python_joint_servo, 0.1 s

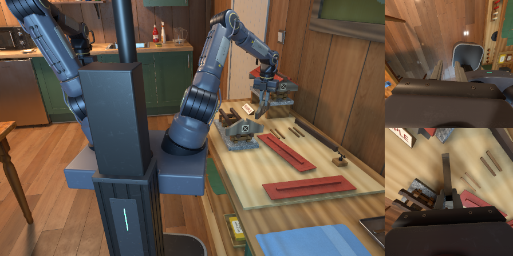R joints -1 42 -56 79 22 60 -22, 459 -494 150, 0 0 -100, -48 -88 0, 16. L joints 20 -7 9 114 -20 71 -5, 316 327 283, 0 0 -100, 0 -100 0, 29. Torso joints 539. Base. Camera -772 -266 610, 89 10 -44, 10 -99 -1
right.servo_j([-0.021, 0.729, -0.972, 1.387, 0.377, 1.052, -0.386])
right.gripper.move(0.016)
left.servo_j([0.342, -0.124, 0.156, 1.983, -0.345, 1.231, -0.082])
left.gripper.move(0.029)
torso.move(0.539)
base.move(0.000, 0.000, 0.000)

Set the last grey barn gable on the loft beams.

right.servo_j([-0.152, 0.725, -1.033, 1.433, 0.384, 1.065, -0.160])
right.gripper.move(0.000)
left.servo_j([0.343, -0.125, 0.155, 1.983, -0.344, 1.231, -0.083])
